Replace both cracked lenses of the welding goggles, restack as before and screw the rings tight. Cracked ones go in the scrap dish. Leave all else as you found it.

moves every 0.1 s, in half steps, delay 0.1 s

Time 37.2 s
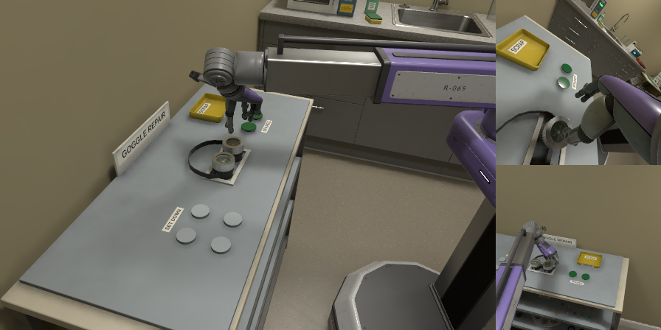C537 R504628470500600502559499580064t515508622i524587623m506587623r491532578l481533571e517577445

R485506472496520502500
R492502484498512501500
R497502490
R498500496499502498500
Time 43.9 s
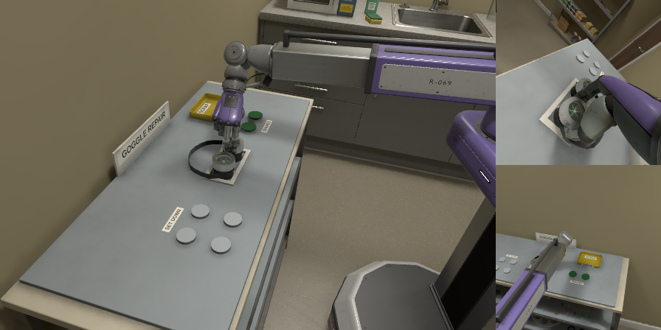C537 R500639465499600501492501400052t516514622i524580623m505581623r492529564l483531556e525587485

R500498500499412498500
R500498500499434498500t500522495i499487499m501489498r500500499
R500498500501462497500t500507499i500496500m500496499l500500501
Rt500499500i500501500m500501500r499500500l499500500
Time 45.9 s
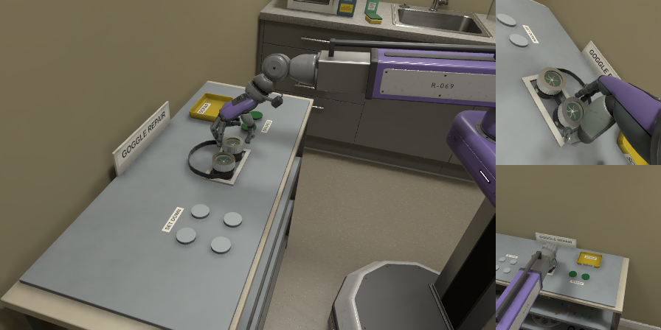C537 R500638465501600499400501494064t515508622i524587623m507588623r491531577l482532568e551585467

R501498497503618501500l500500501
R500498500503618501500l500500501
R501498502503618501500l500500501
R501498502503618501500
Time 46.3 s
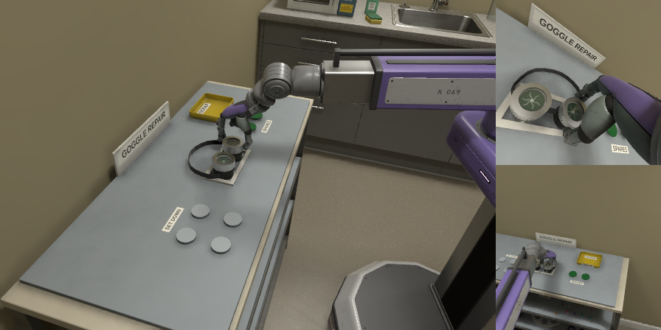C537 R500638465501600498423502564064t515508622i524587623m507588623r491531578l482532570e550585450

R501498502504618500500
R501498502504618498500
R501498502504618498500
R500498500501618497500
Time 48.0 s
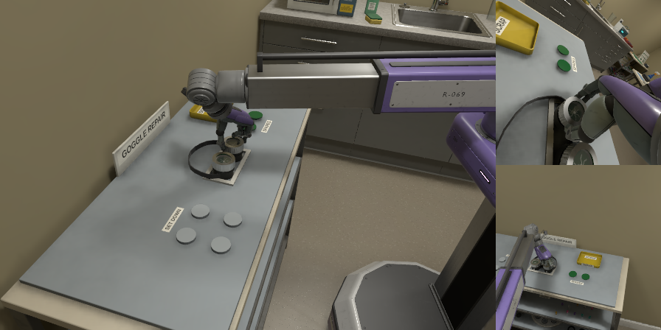C537 R500639465500600500574500567052t515514622i524581623m506581623r492530575l483531566e507587443

R501500502500490500500r500499496l501499496
R501498502500472500500i498484499r500499496l500499496
R503498501500446500500r500499496
R503498501500420500500t502529492r500499496
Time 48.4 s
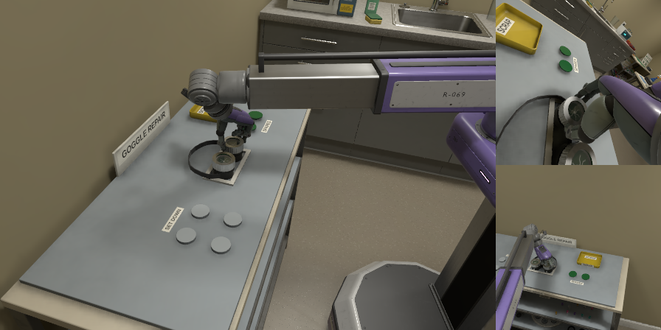C537 R500639465500600500570500572052t515514622i524581623m506581623r492529570l484530560e509587442

R503500501501400502500r500499496l500501499
R503500501501388502500
R503500501501384502500
R501500502500382500500r500500497l501501499
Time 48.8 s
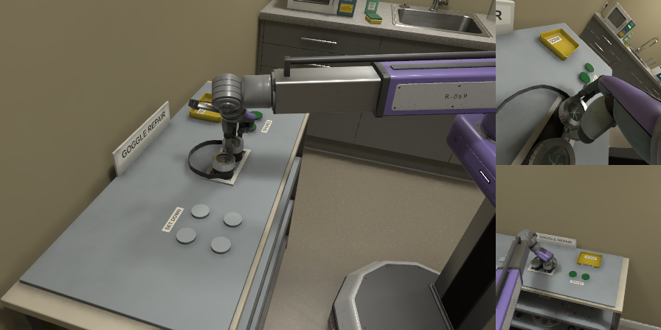C537 R500639465500600500518500598052t515514622i524582623m506581623r492528567l483530558e524586437

R501500502500382500500
R503500501499382503500
R503500501499382503500
R502500499499382503500
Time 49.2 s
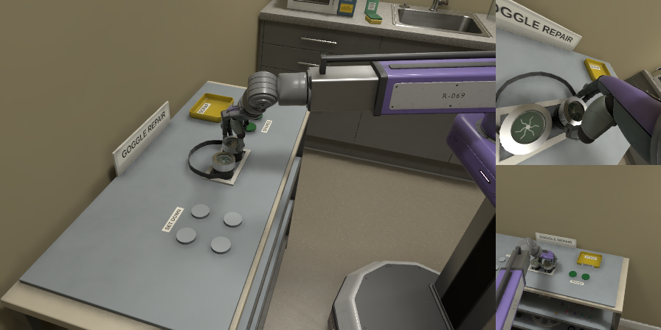C537 R500639465501600500445501583052t515514622i524582623m506581623r492528565l483531556e543586443

R501500502498382501500
R501500502498382501500
R501500502496384502500
R501500502496382502500
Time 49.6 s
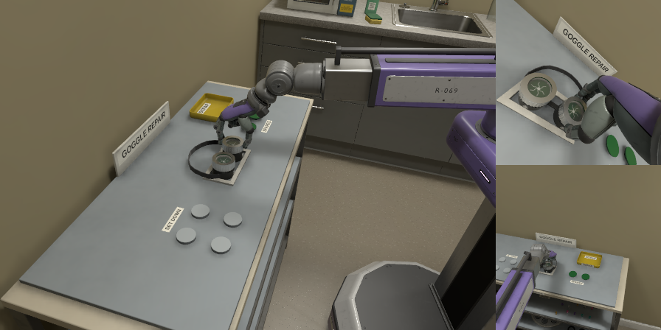C537 R500639465501600500403501522052t515514622i524582623m506581623r492528565l483531556e552586458

R500500500496382502500
R500498500498382501500
R500498500497380499500
R500500500497382499500
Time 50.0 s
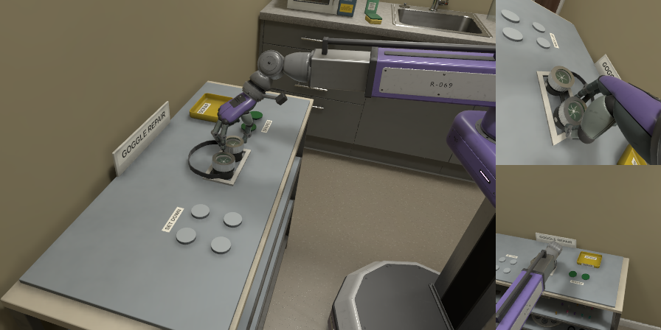C537 R500639465500600501414501449052t515514622i524581623m506581623r492528565l483531556e546586474

R500500500496382497500
R502498499497380499500t500529492r500501498
R502498499498384496500
R502498499499386498500
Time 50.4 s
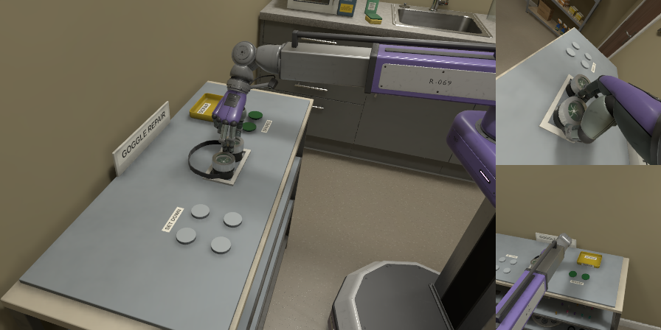C537 R500639465500600501473501404052t515514622i524581623m506581623r492528565l483531556e528586484

R500498500498402496500
R500498500498422496500
R500498500499450498500t501515498i499492500m501492499r500500499
R502498499499474498500t499500500i499500500m499500500r500499500
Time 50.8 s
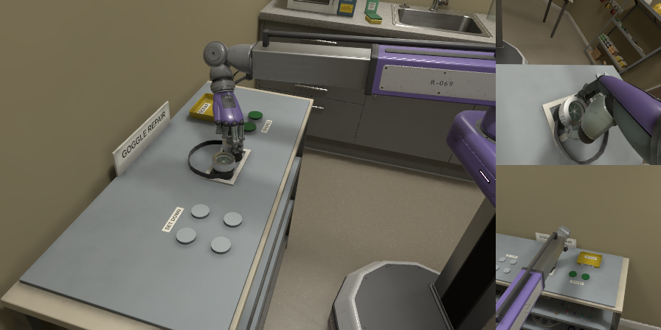C537 R500639465500600500536501407052t514514622i524581623m506581623r492529564l483531556e511586482

Rt500499500i500501500m500501500r499500500
Rr500500499
R503494501500510500500t500500499i500501500m501501500r500500499
R503490501500524500500t500499500i500501500m500501500
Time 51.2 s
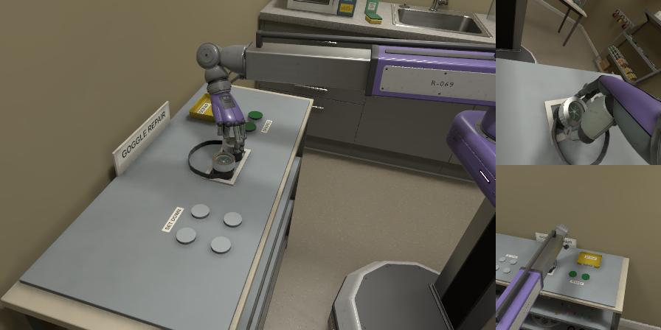C537 R500639465500600500546500411056t514512622i524583623m505583623r492528565l484531556e508586481

R503490501500550500500t500495500i500505500m500505500r500500501l500500501
R502494499500582500500t500494500m500505500r500500503l499500502
R503498501500606500500t500496500m500503500r499502507l499500507
R503498501500616500500t501500500i499500500r499501507l499500510
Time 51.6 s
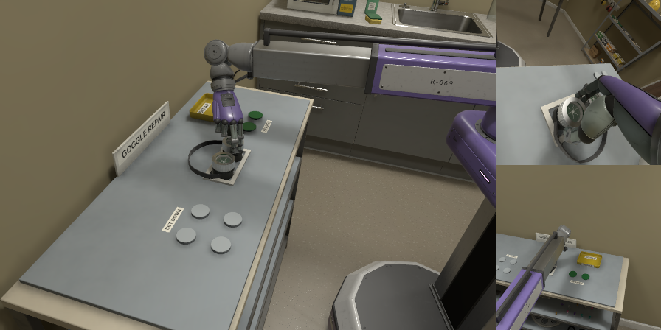C537 R500638465500600501519501402064t514508622i524587623m506587623r493528566l483531557e515585484

R503496501500618500500m501499500r499502508l500501508
R503496501499618503500r500501503l500501504
R503498501499618503500r500501503l500501502
R503498501501618502500r500501503l500501502
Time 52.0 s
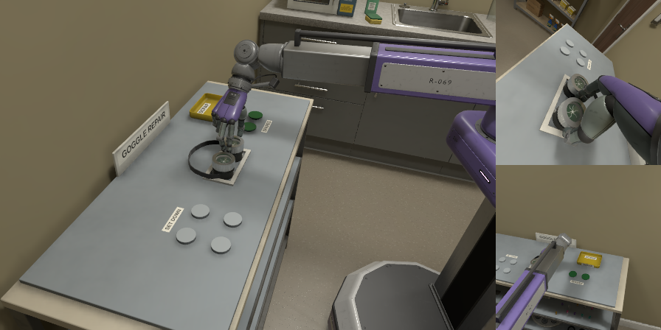C537 R500638465502600500447501415064t515508622i523587623m506587623r492530575l482532566e534585482

R502498499501616502500l500501502
R502498499501618502500l500500504
R502498499501618502500
R502498499503618501500
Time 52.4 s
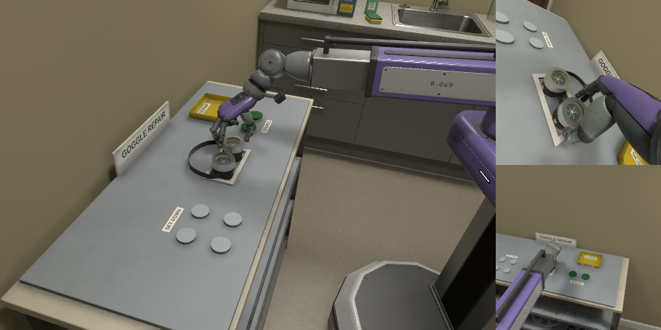C537 R500638465502600499403501475064t515508622i523587623m507587623r492531578l482533568e549585469

R502498499503618501500
R500498500504618503500
R500498500504618503500
R500498500503618501500
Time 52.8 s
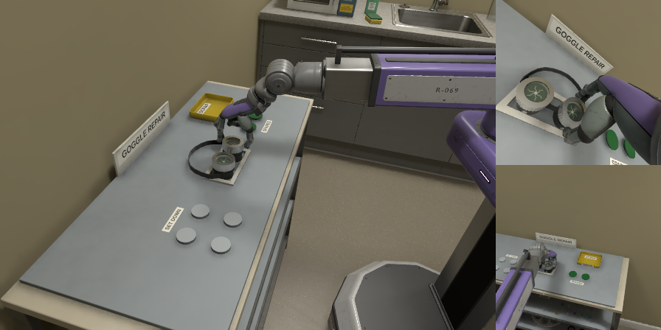C537 R500638465501600498412502548064t515508622i523587623m507587623r492531578l482532570e551585452

R500498500502618499500
R501498502504618498500
R501498502504620498500
R501496502504620498500
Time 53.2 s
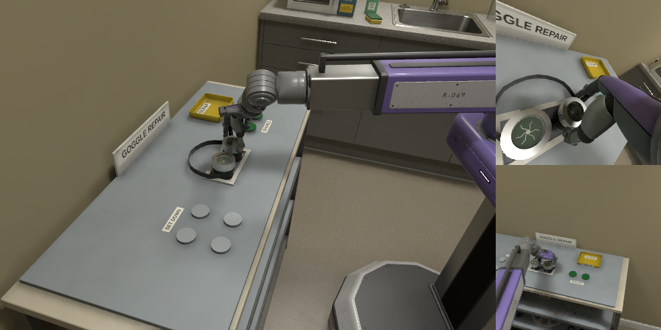C537 R500638465499600498469501595064t515508622i523587623m507587623r492531578l482532570e538585440

R500496500501620497500
R500498500501618497500
R501500502499604498500t500501500i500498500m500499500
R501504502501580497500t500507500m500497500r500500499l501500500
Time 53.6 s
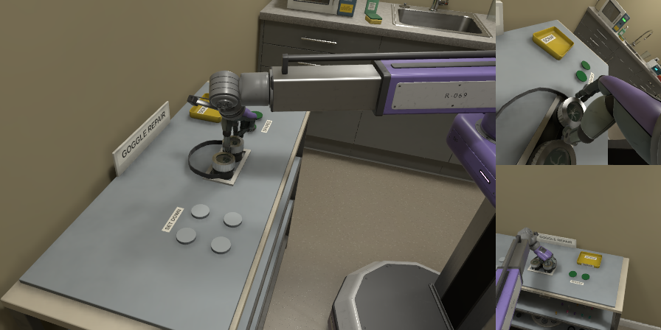C537 R500638465499600500544501590064t515508622i523587623m507587623r492531578l482532570e517585438

R501504502499548498500t500501500i500501500m500499500
R501504502499524498500t500504500i500498500m500496500l500500501
Ri500497500m500495500
Ri500494500
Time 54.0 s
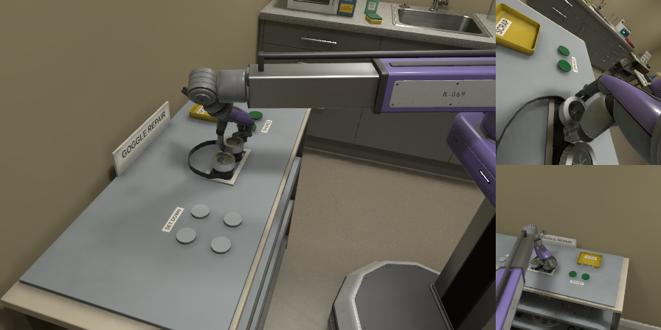C537 R500639465499600500574501567059t515511622i523586623m507585623r492531578l482532570e508586442

R503498501t500498500i500497500m499500500
Rt500501500i500502500m500499500
Rt501513498i500497500m500493499r500499498l501500498
Rt502525495i499490500m500487497r500499496l502499496
Rt502531492i499485499m499483496
R503498501500496500500t502529493r500499496l502500496
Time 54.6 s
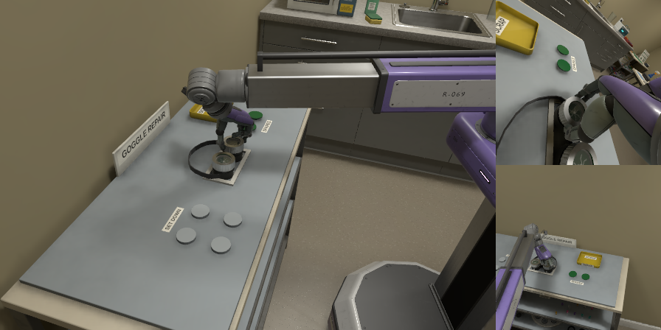C537 R500639465499600500575500567054t516513622i523582623m506582623r492531576l482531569e507586443

R503498501500480500500t502530492i499486499m500482496r500499496l502500496
R503498501500460500500r500499496
R503498501500432500500r500499496l501499496
R503498501500410500500t501530492r500499496l500499496
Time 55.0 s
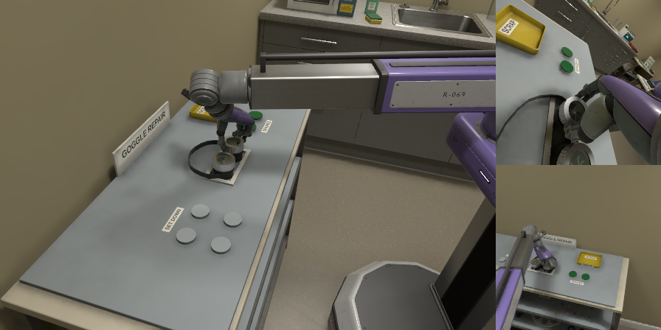C537 R500639465500600500566500575052t516514622i523581623m506581623r492530572l484531564e510586441

R503498501501392502500
R503498501501386502500r500499496l500500497
R503498501501382502500r500499496
R503498501500382500500
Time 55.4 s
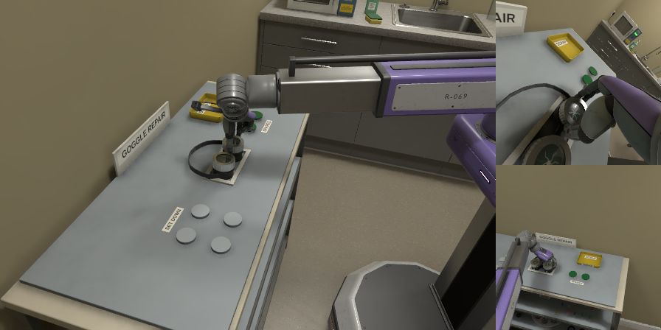C537 R500639465500600499509501600052t516514622i524581623m507581623r492528569l483530559e527586437

R503498501501382502500r500500497l501501499
R503498501499382503500
R503498501499382503500
R503498501498382501500
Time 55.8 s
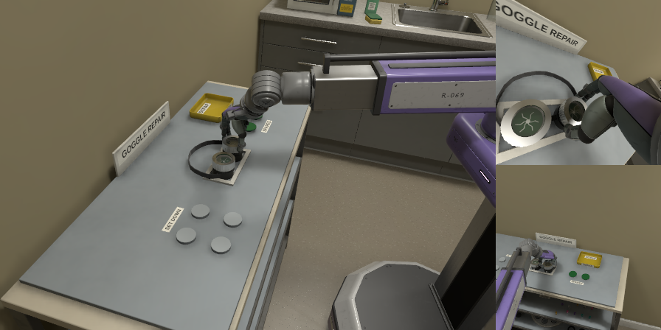C537 R500639465501600500437501578052t516514622i524581623m507582623r492528566l484531557e545586444

R501498502499382503500t501529492m499482496r499501498
R501498502499382503500
R502498504496382502500
R501498502496382502500
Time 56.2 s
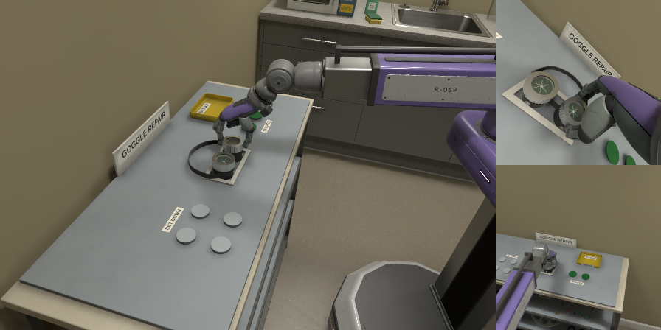C537 R500639465501600501401501513052t515514622i523581623m506582623r492529565l483531557e552586460

R501498502496382502500
R501498502498382501500
R498498501497382499500
R500498500497380499500
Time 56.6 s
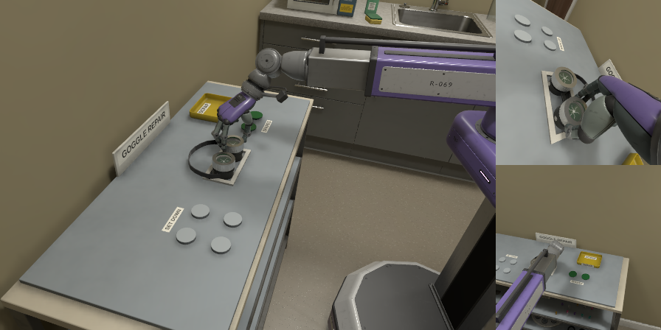C537 R500639465500600501419501441052t515514622i523581623m506582623r492529565l483531557e545586476

R500498500497380499500
R500498500497382499500
R500498500499386498500
R500496500498394496500
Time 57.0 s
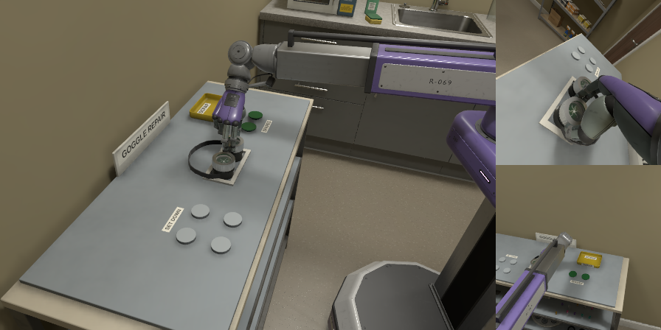C537 R500639465499600501483501402052t515514622i523581623m506581623r492529565l483531557e526586485

R500496500498412496500
R500496500499434498500
R502496499499462498500
hold
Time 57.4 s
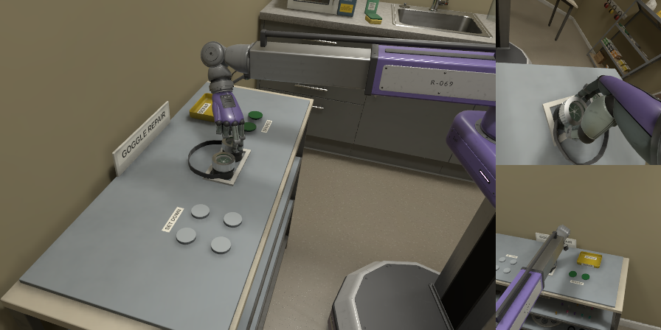C537 R500638465500600500540500408052t515514622i523581623m506582623r492529565l483531557e510586482

R502494499
R502490499
R503486501
R503488501
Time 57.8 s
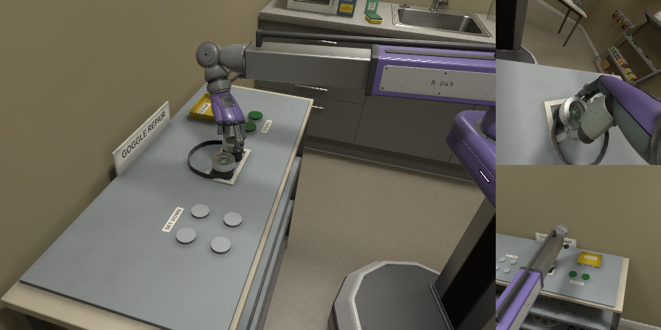C537 R500638465500600500547500412052t515514622i523581623m506582623r492529565l483531557e508586481

hold
hold
hold
R500488500
R503478501
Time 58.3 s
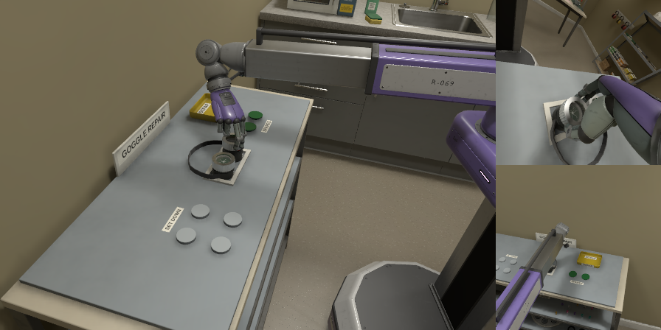C537 R500636465500600500547500412052t515514622i523581623m506582623r492529565l483531557e508585481

R506470499500506500500
R514468497500516500500
R528476492500536500500
R541488488500554500500
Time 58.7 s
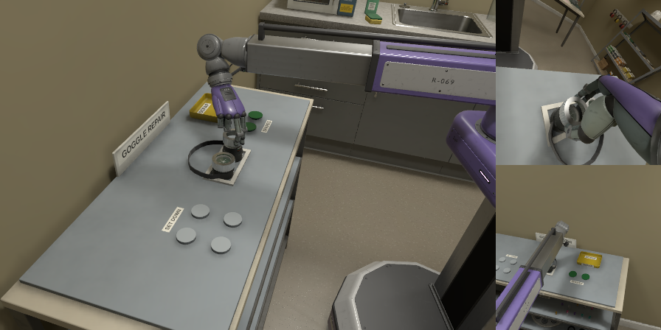C537 R501632465501600500543500410052t515514622i523581623m506582623r492529565l483531557e510581481

R557500484500576500500
R567504481500590500500
R573510480500596500500
R571518481501592502500
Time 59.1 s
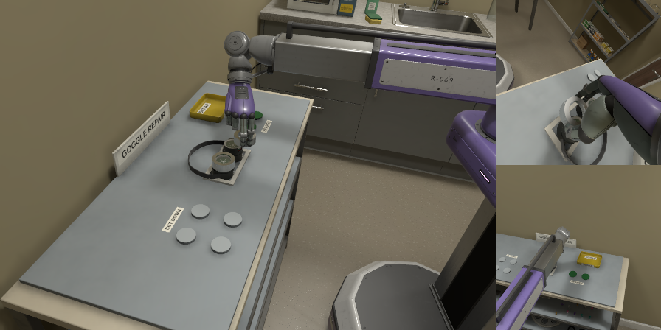C537 R510631462501600500500500400052t515514622i523581623m506582623r492529565l483531557e530580482

R559534483501578502500
R546548485500562500500
R528556492500538500500
R514554497500518500500
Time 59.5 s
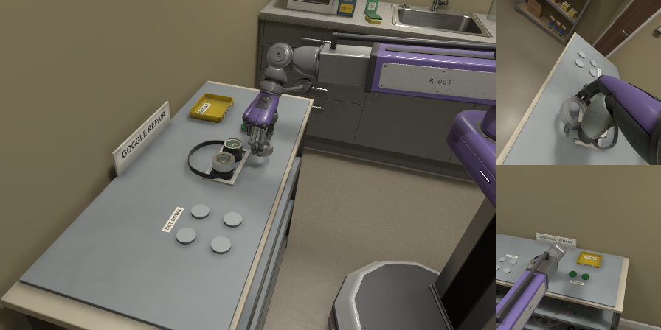C537 R521637458501600500449500414052t515514622i523581623m506582623r492529565l483531557e555585476

R504542500
R503528501t501522495i499489499m500486497
R502512499t500508499i500496500m500495499r500500499l500500501
Rt500499500i500501500m500501500r500500499l500500499
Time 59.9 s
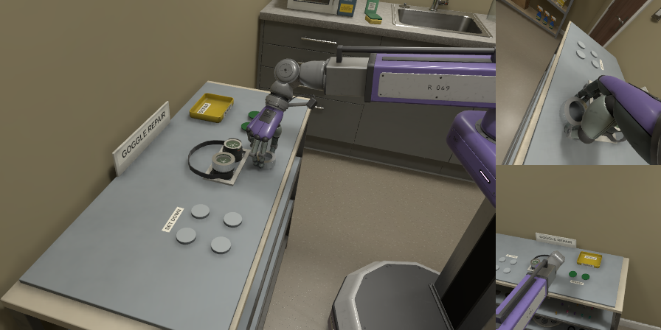C537 R523646458501600500442500418052t515514622i523581623m506582623r492529565l483531557e559592475

Rr499500500l501500500
R501498502t500499500i500501500m500501500r499500500l501500500
Ri500501500r500500501
Rt500497500i500503500m500503500r501500500
Rt500496500i500504500m500504500r500500499
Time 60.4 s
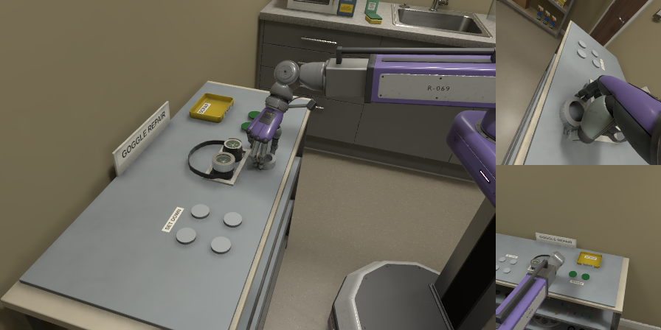C537 R523647458501600500443501418057t515512622i524584623m506584623r492529565l483531556e559592475

Ri500503500r500501500l500500501
Ri500501500m500501500r499501505l499500505
Ri500499500r500501506l500499507
Ri500499500r500501504l499501507
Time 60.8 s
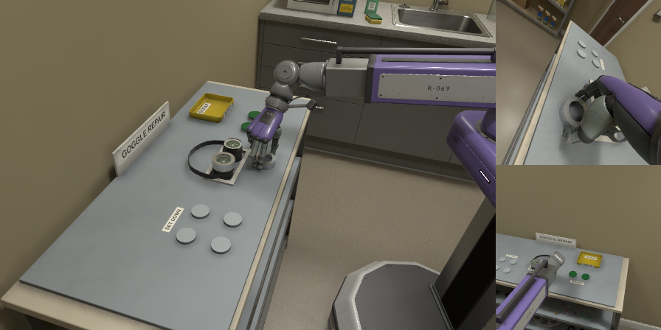C537 R523647458501600500443501418064t515508622i524587623m506587623r492529567l483531558e559592475

Rr500501503l500501504
Rr500501503l500501503
Ri500501500l500501503
Rr499501503
R502496499r499501503l500501502
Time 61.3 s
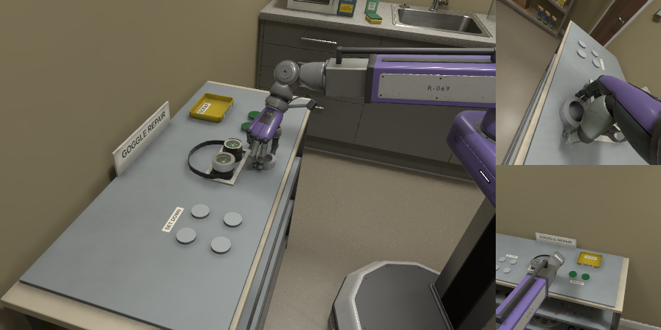C537 R523647458501600500443501418064t515507622i524587623m506587623r492531574l482532566e559592475

R502488499l500501502
R500474500r500500502l500501502
R499458503500504500500l500500504
R493450504500512500500t500504500i500497500m500496500r500500501
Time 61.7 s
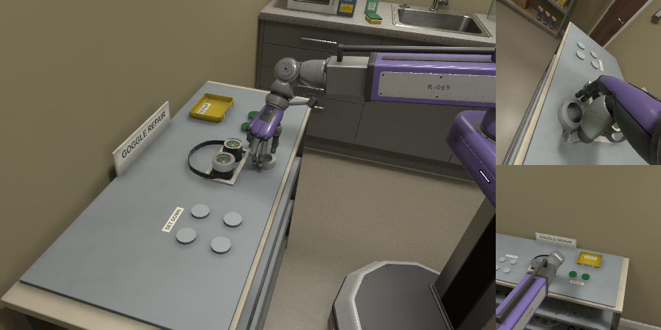C537 R523644458501600500443501418065t515507622i524587623m506587623r491531577l482533568e559591474

R485450506500526500500i500499500m500498500
R471456509501546502500t501513498i500495500m500494499r500499497l501500499
R459462512501564502500t500501500i500499500m500498500r500500499l500500501
R450472517501582502500t500503500i500497500m500497500l501500500
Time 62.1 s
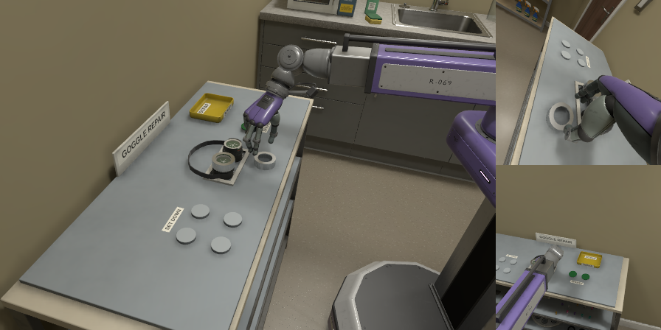C537 R519635459501600500427501432053t515515622i524584623m506583623r491531577l482532569e560583473

R442484519500594500500t501512498i499492500m500492499r500499497l501500498
R440494518499598503500t500498500i500501500m500501500r500500501l500501501
R440498518501594502500i500501500
R449498515502578504500r500500501
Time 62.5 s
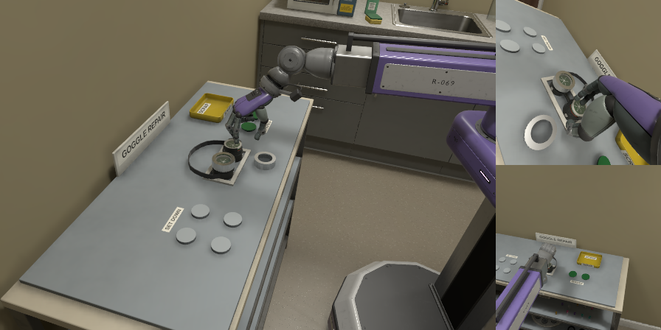C537 R508632462501600499401501484046t516519621i523581623m506579622r491531577l482532569e559580466

R461498511501562502500
R473500509501544502500
R483500507501530502500
R489500506503520501500
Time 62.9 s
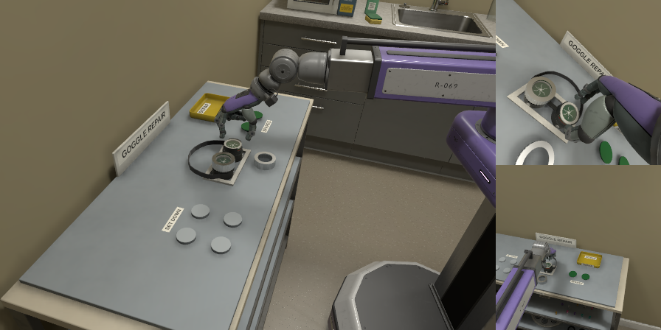C537 R501632465500600499402501521055t515512622i523583623m506583623r491531578l482533570e554580458

R495498503502512499500
R498498501500506500500
hold
hold
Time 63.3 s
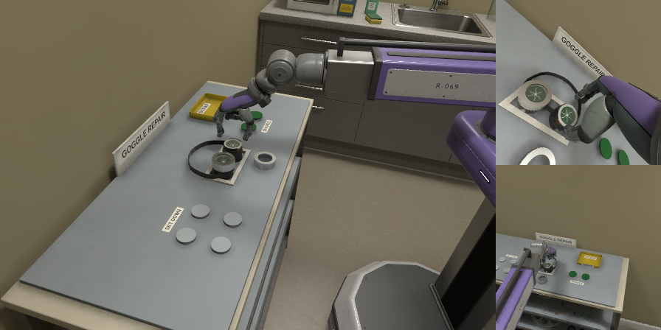C537 R500632465500600499404500529055t515512622i523583623m506583623r491531578l482533570e552581456

R501500502
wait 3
R502506499501500502500
R502514499502500504500
R504526498503500505500
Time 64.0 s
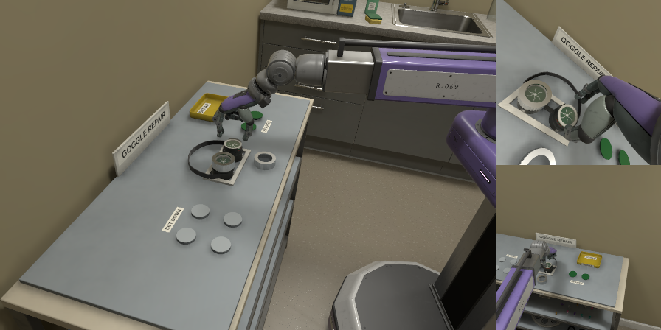C537 R500633465500600499404500529055t515512622i523583623m506583623r491531578l482533570e552581456

R504532498
R504530498502500504500
R503520501
R501508502
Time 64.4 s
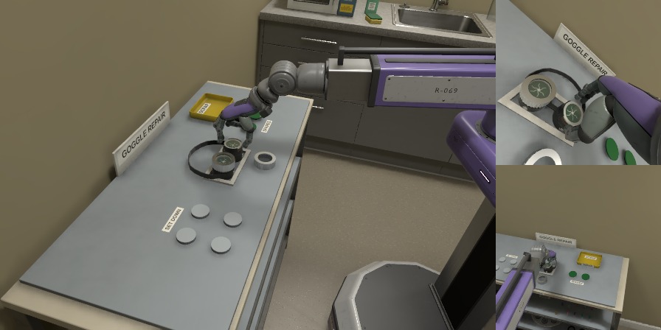C537 R500638465497600501404497529055t515512622i523583623m506583623r491531578l482533570e554586455

hold
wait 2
Rt500503500i500498500m500497500
Rt500507500i500495500m500493500
Rt500510500i500492500m500490500
